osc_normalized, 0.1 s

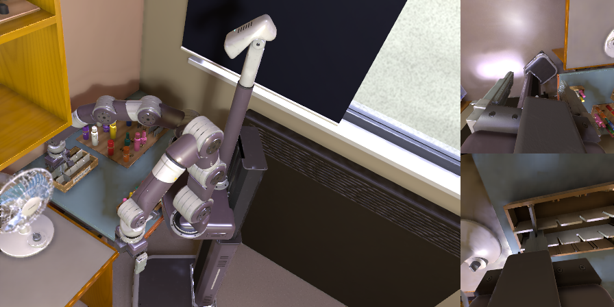R 579 -247 55, 1 0 -100, -55 -83 0, 3. L 251 333 355, 1 0 -100, 59 -81 0, 94. Base. Camera 247 931 1426, -24 -69 -69, -97 12 21

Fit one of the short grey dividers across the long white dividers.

[0.000, 0.000, -0.011, 0.000, 0.000, 0.000, 1.00, 0.000, 0.000, 0.000, 0.000, 0.000, 0.000, -1.00, 0.000, 0.000, 0.000]
